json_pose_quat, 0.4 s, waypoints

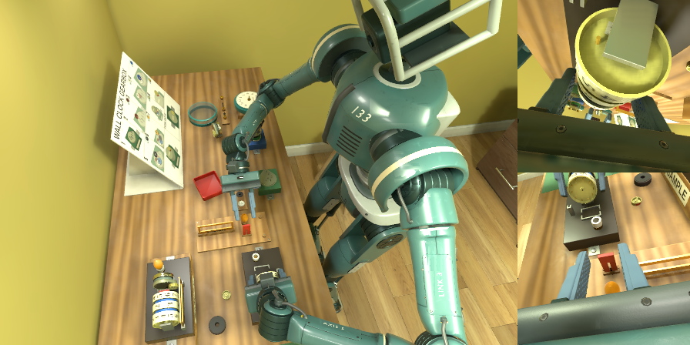R 378 62 90, -1 87 -50, 100 1 0, 36. L 350 244 71, -9 -68 -73, 99 1 -13, 67. Base. Camera 448 543 912, -13 -60 -79, -98 19 2
{"right": {"position": [0.378, 0.062, 0.090], "rotation": [0.355, -0.610, -0.615, -0.353], "gripper": 0.036}, "left": {"position": [0.350, 0.244, 0.071], "rotation": [0.217, 0.638, 0.675, -0.299], "gripper": 0.067}, "base": [0.000, 0.000, 0.000]}

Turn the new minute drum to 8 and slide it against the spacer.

{"left": {"position": [0.351, 0.244, 0.070], "rotation": [0.139, 0.604, 0.694, -0.365]}}
